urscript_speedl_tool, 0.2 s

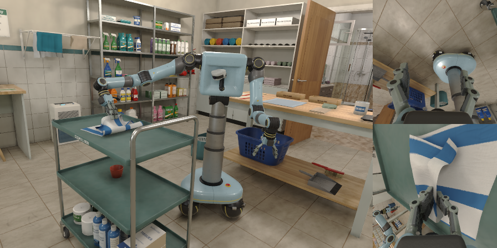R -409 368 1355, 43 81 -39, -69 58 44, 4. L 506 547 1342, 0 97 23, -100 0 0, 104. Camera 1233, 2 27 96, 100 -6 0

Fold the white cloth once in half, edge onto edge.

speedl(in_tool([0.001, 0.090, 0.013, -0.16, 0.18, -0.15]), a=5) # right
rq_move(239) # right
speedl(in_tool([0.000, 0.000, 0.000, 0.00, 0.00, 0.00]), a=5) # left
rq_move(0) # left
